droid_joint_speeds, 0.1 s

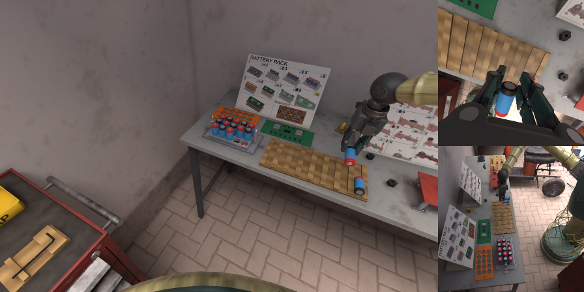R joints 129 47 39 103 110 63 51, 759 -333 162, 7 0 -100, -18 -98 -1, 31. Torso joints 634. Base. Camera 131 16 667, 71 16 -69, 21 -98 0

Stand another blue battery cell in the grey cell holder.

[0.09, -0.18, 0.07, 0.46, -0.94, -0.70, 0.60, 0.82, 0.001, 0.000, 0.000, 0.00]
